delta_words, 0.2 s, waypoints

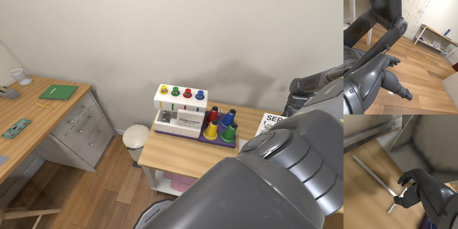R 580 571 421, 5 95 30, 2 30 -95, 38, tips 15 20 124, 24 74 125, 6 73 125, -10 40 66, -21 39 60. L -221 879 -344, 12 47 -88, -99 3 -12, 96, tips 15 12 123, 21 -106 124, 4 -106 125, -13 -107 122, -28 -104 102. Base. Head -37 49. Camera 1419, 1 76 65, 100 -1 0

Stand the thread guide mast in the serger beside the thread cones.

R right 12 down 29 near 4 tipaway 2 cw 10 open 1t500500500i500500500m500500500r500500499l500500500 L right 0 B500500500
